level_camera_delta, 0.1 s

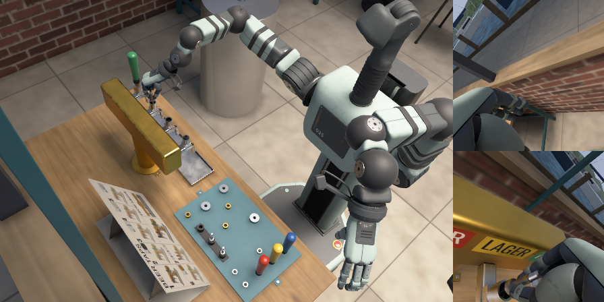R -197 965 911, -5 100 -3, -100 -4 3, 0, tips 13 32 104, 13 49 105, 6 38 53, -8 36 46. L 271 695 247, -1 100 -1, 8 1 100, 81, tips 13 10 103, 18 -89 104, 3 -89 105, -11 -90 102. Base. Camera 1237, 5 81 58, 100 -7 0

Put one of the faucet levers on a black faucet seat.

R500504500t501508497i501492498m500500500r500500500 L500500500 B500500500
